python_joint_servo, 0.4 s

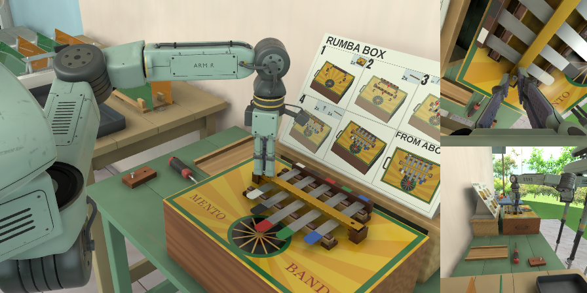R joints -58 111 86 98 -111 -91 -165, 728 56 208, 0 0 -100, -83 -56 0, 15. Torso joints 606. Base. Camera 105 -510 737, 57 66 -50, 75 -66 0
arm.servo_j([-1.013, 1.929, 1.495, 1.707, -1.936, -1.593, -2.876])
arm.gripper.move(0.015)
torso.move(0.606)
base.move(0.000, 0.000, 0.000)

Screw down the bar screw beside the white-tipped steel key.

arm.servo_j([-1.001, 1.867, 1.445, 1.704, -1.883, -1.651, -2.296])
arm.gripper.move(0.000)
